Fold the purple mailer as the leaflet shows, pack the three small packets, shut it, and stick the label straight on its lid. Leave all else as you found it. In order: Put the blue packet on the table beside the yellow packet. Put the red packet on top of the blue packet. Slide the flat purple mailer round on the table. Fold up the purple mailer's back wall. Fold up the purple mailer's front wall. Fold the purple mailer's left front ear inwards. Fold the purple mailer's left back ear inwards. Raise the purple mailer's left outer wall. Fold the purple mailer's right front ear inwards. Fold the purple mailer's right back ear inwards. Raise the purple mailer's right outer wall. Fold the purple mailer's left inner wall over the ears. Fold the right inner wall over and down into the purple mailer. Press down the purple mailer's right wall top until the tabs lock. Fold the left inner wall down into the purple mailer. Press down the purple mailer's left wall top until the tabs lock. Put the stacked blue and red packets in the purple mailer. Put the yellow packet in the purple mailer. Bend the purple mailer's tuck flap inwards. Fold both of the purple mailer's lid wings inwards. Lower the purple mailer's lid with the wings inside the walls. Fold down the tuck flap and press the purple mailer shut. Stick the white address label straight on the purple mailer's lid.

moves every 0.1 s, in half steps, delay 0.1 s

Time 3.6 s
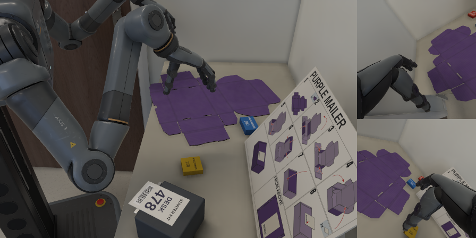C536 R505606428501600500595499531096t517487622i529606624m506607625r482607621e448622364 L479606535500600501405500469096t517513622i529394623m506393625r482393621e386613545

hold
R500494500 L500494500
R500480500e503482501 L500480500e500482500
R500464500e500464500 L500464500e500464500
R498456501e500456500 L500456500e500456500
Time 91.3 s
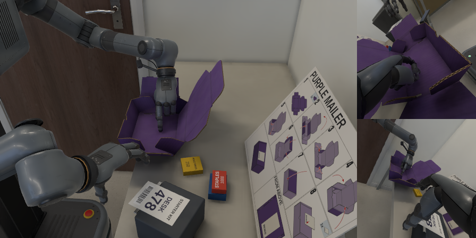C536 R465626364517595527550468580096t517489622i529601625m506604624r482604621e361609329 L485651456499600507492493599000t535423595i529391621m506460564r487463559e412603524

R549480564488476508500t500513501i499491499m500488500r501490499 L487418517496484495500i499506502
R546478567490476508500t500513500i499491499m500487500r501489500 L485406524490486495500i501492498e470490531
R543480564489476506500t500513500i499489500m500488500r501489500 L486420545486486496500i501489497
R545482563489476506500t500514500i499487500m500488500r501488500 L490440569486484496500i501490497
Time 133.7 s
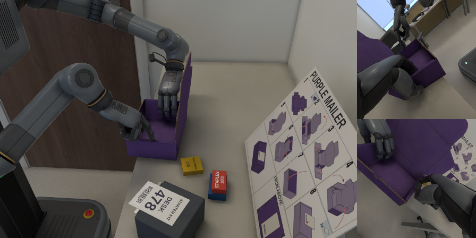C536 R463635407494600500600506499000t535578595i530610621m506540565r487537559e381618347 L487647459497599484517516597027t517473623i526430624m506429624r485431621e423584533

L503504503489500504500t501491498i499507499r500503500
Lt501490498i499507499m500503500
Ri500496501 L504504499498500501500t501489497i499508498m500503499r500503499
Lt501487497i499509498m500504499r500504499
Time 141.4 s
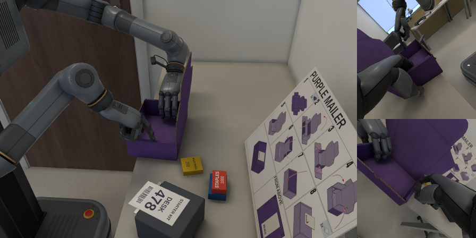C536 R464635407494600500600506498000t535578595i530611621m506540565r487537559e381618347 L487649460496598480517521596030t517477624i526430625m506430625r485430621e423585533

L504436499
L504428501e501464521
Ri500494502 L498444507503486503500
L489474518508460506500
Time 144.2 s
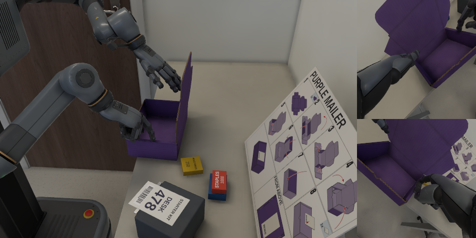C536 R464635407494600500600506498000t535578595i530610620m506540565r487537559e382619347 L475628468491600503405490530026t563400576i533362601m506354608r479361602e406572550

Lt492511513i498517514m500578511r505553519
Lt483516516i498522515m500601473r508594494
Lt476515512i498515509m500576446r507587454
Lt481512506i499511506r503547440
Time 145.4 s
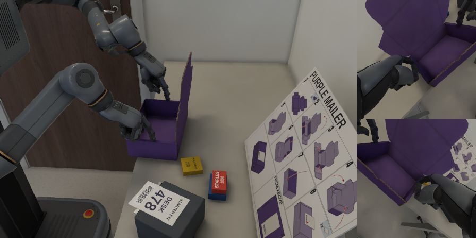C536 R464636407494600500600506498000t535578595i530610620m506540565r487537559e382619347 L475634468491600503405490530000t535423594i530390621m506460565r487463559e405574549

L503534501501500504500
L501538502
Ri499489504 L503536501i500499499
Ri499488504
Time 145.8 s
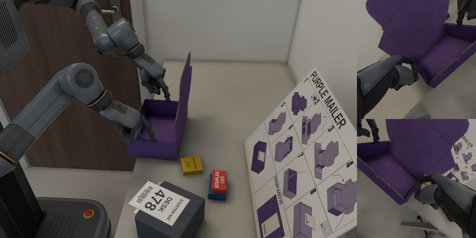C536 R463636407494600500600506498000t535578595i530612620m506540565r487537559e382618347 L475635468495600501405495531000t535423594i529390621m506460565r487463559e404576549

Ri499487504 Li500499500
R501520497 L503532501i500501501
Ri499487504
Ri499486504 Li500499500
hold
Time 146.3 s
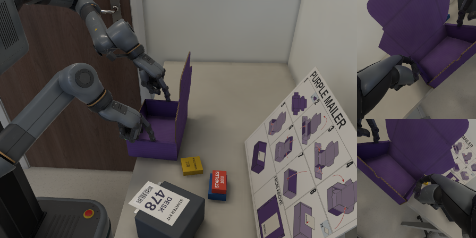C536 R463636407494600500600506498000t535578595i530612620m506540565r487537559e382618347 L475636468496600500405496530000t535423594i529391621m506460565r487463559e403577549

R502522499499500503500i499485505 L501530502503500508500i500498500
R498526501500502487500 L499528503500500494500
R496524499499502485500i499486504 L499522503499500490500i500498500
R496518499499500496500 L499516503
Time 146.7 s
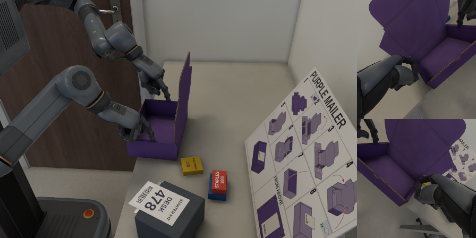C536 R464637407502600501600498497000t535578595i529609621m506540565r487537559e378619346 L475637468502600498405503530000t535423594i530389621m506460565r487463559e400578550

L501512502502498506500i500499500
L503510501i500501500
Ri499490503
hold
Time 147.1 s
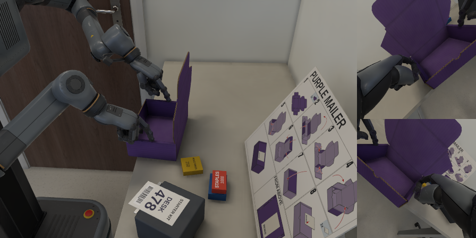C536 R463637407506600501600494497000t535578595i529608621m506540565r487537559e376619345 L475637468505600497405506530000t535423594i530388620m506460565r487463559e398578550

Ri499491503 Li500502501 B501500501
R498514501
Ri499492502 Li500503501 B502500502
B504500503
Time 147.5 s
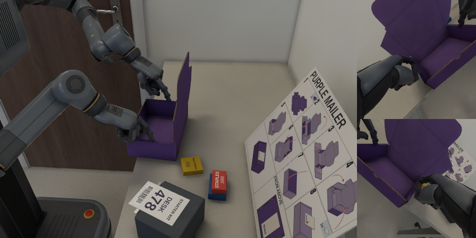C536 R464637407506600501600494497000t535578595i529607622m506540565r487537559e376619345 L475637468505600497405506530000t535423594i530388620m506460565r487463559e398578550

Ri500493502 B505500503
Ri500495501 Li500502501 B505500504
Ri500496501 B506500505
B507500506
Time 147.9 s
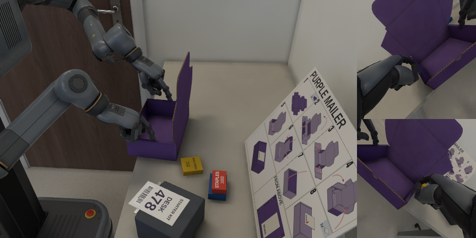C536 R465637407507600501600493498000t535578595i529604623m506540565r487537559e378619345 L477637468505600497405506530000t535423594i530389620m506460565r487463559e400578551

Ri500501500 Li500503501 B507500506
Ri500502500 B508500506
Ri501502500 Li500504501 B508500505
Ri500501500 Li500504502 B509500506
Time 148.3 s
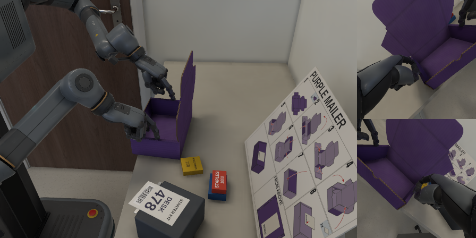C536 R469637409507600501600493499000t535578595i529605622m506540565r487537559e383619345 L479637470505600497404505528000t535423594i530389620m506460565r487463559e401578551

Ri500501500 B509500506
B510500506
Ri501500500 Li499505502 B510500506
B510500506
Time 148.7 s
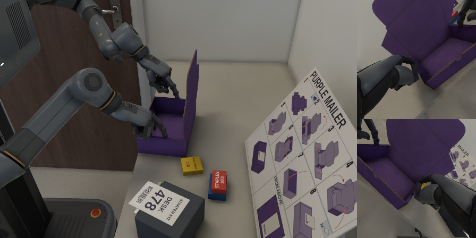C536 R473638411506600501600494502000t535578595i529609621m506540565r487537559e388619345 L483637472505600497404506527000t535423594i530389621m506460565r487463559e403578551

B510500506
Ri500501500 B511500506
Ri500501499 Li500502500 B511500507
Li500498499 B511500507
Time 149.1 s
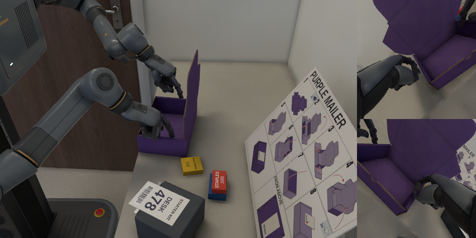C536 R478639412503600500600497503000t535578595i529609621m506540565r487537559e395619346 L487639475504600498403504524000t535423594i529393622m506460565r487463559e405579552

Li500497499 B510500507
Ri500501500 Li500497499 B510500506
B510500506
B510500506
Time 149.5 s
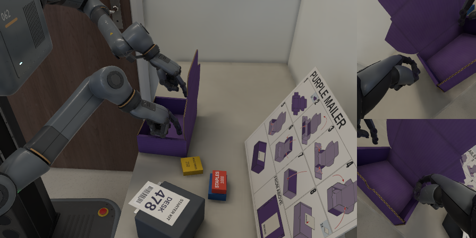C536 R483639415503600500600497505000t535578595i530610620m506540565r487537559e401619346 L491639477503600499403503522000t535423594i529391621m506460565r487463559e408578552

B509500506
B509500505
B508500505
B508500505
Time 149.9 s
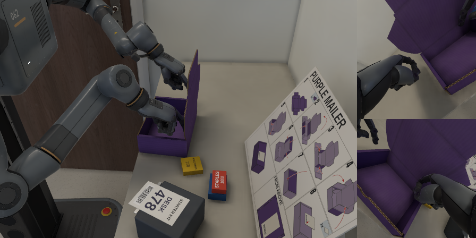C536 R488639416503600500600497507000t535578595i530610621m506540565r487537559e407619347 L494639479503600499402503520000t535423594i530390621m506460565r487463559e410578553

B507500504
B507500504
B506500503
B505500503
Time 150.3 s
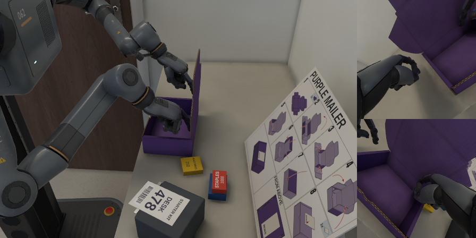C536 R491639418503600500600497508000t535578595i530610621m506540565r487537559e412619347 L497639481503600499402503519000t535423594i530390621m506460565r487463559e412578554

B504500502
B503500502
B503500502
hold
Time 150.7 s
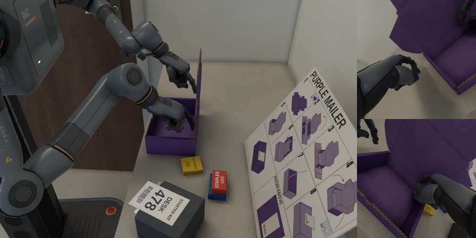C536 R493639419503600500600497509000t535578595i530610621m506540565r487537559e414619348 L498639482503600499402503518000t535423594i530390621m506460565r487463559e413578554

hold
hold
L497494499 B500500500
R495498491501498502500 L489474491504506501500
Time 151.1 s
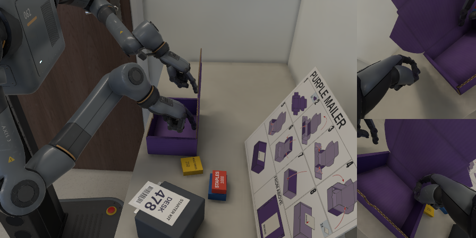C536 R494639419503600500599497510000t535578595i530610621m506540565r487537559e415619348 L499639482503600499402503518000t535423594i530390621m506460565r487463559e413578554

R492498484499494504500 L483454481508514504500
R491498480499494504500 L485460461508516506500
R492498482499494503500 L491478444508516506500
R496500489 L496498438510516503500
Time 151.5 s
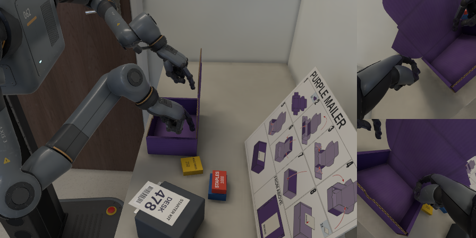C536 R492639417501600500599499513000t535578595i530610621m506540565r487537559e414618345 L495632478501600503403500526000t535423594i530390621m506460565r487463559e416576554

L502512444510516503500
L508534468508514504500
L514550491508514504500
R506502500 L523538511
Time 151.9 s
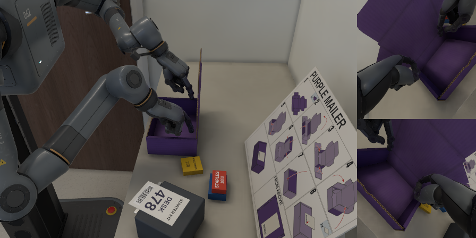C536 R492639415500600500599500514000t535578595i530610621m506540565r487537559e413617344 L496634467499599510407495537000t535423594i530390621m506460565r487463559e425583548

R516502503 L532514521
R534500514501496502500 L538502529500496500500
R551500525501490502500 L539500533500490500500
R559500531500488500500 L539500535500488500500
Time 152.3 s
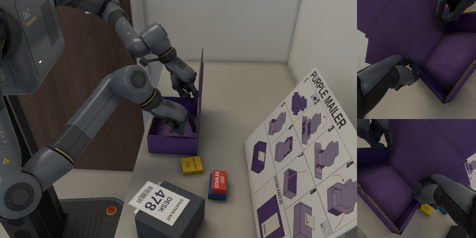C536 R496639416500600500599500515000t535578595i530610621m506540565r487537559e416617345 L502639471498599512408493539000t535423594i530390621m506460565r487463559e427583547

R560500532500488500500 L537500534500488500500e509488501
R558500533502488499500 L534500533500488500500
R553500531501490497500 L532500531500490500500
R534500518 L521500518500494500500
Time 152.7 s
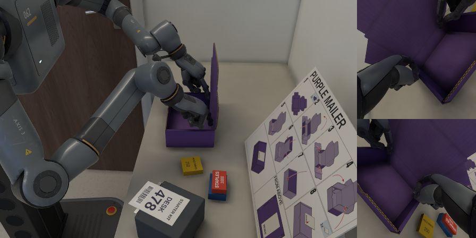C536 R509639423499600500597501525000t535578595i530610621m506540565r487537559e428616351 L511639478496599512405493530000t535423594i530390621m506460565r487463559e429581547

R506496506500498500500 L504498505
R474486498 L474486492
R454478497 L454478484
R463486498 L465484489
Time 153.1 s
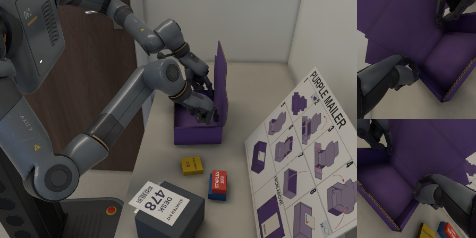C536 R511638426499600500596501527000t535578595i530610621m506540565r487537559e431615353 L511638480496599512404493528000t535423594i530390621m506460565r487463559e428581548

L488494496
hold
hold
R500498500
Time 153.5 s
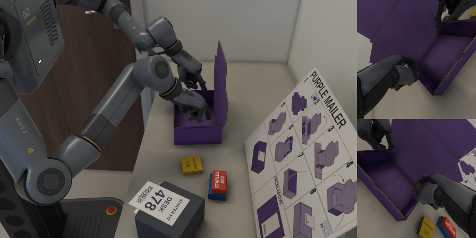C536 R507636425500600500596500527000t535578595i530610621m506540565r487537559e428616352 L507636479496599512404493528000t535423594i530390621m506460565r487463559e426580549

hold
L497498499
L496496499
hold
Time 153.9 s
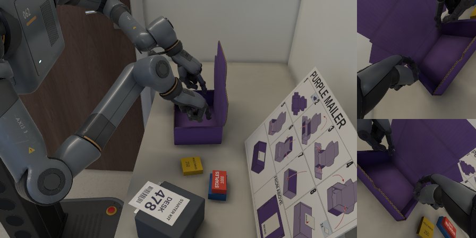C536 R507636425500600500596500527000t535578595i530610621m506540565r487537559e429616352 L507636479496599512404493528000t535423594i530390621m506460565r487463559e427580549

hold
L498500501
R500496500e502494495 L498496501
R500486500e502482495 L500484500e501482502
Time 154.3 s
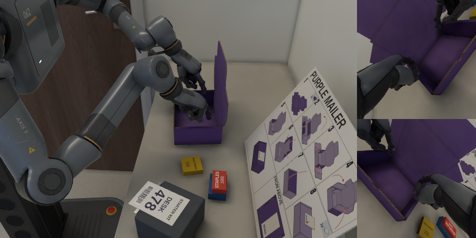C536 R507636425500600500596500527000t535578595i530610621m506540565r487537559e429616352 L506636479496599512404493528000t535423594i530390621m506460565r487463559e426580549

R500472500e501470497 L500470500e500468500
R500458500e500460500 L500458500e500460500
R499448498e502456499 L500448500e501454502
R499446498e502456499 L499446498e501454502
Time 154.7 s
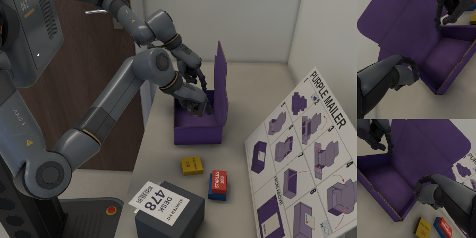C536 R507630426500600500596500527000t535578595i530610621m506540565r487537559e429610351 L506630479496599512404493528000t535423594i530390621m506460565r487463559e426573549

R500454500e500458500 L499454498e500456500
R500458500e500458500 L500458500e500458500
R500460500e499460498 L500462500e500458500
R500460500e500460500 L500460500e500460500
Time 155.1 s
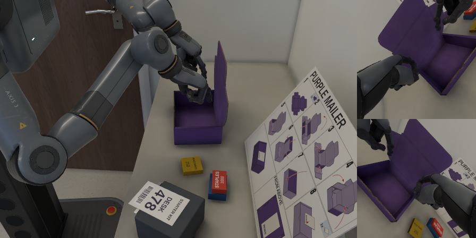C536 R507619425500600500596500527000t535578595i530610621m506540565r487537559e430600351 L506619479496599512404493528000t535423594i530390621m506460565r487463559e426563550

R500462500e500460500 L500460500e500460500
R500460500e500460500 L498460501e500460500
R500462500e499460498 L500462500e498460501
R500470500e495460498 L500472500e499464498
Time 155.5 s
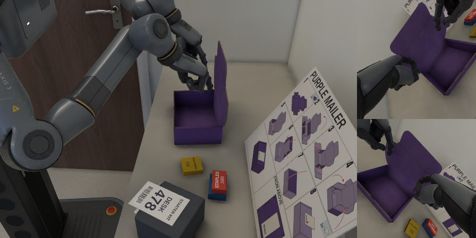C536 R507610425500600500596500527000t535578595i530610621m506540565r487537559e430591351 L506610479496599512404493528000t535423594i530390621m506460565r487463559e426554550

R500484500e495474498 L500484500e499478498
hold
L500500500
hold
